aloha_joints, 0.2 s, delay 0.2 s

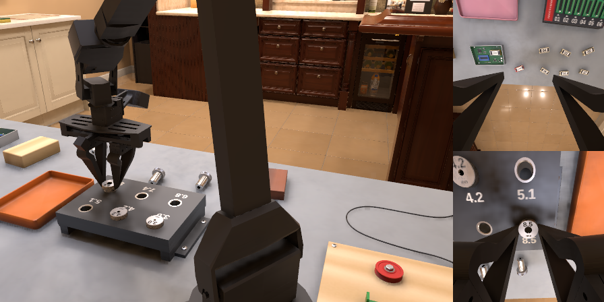R joints 56 11 109 0 60 56, 268 -158 56, -1 0 -100, -1 100 0, 25. L joints -1 -5 93 1 91 -1, 397 470 238, 1 -2 -100, 1 100 -2, 66. Camera -205 -539 370, 86 31 -41, 34 -94 1
[-0.009, -0.081, 1.617, 0.016, 1.597, -0.019, 1.00, 0.980, 0.195, 1.904, 0.008, 1.047, 0.969, 0.38]

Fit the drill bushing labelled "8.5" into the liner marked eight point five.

[-0.009, -0.081, 1.617, 0.016, 1.597, -0.019, 1.00, 0.980, 0.202, 1.908, 0.008, 1.039, 0.969, 0.61]
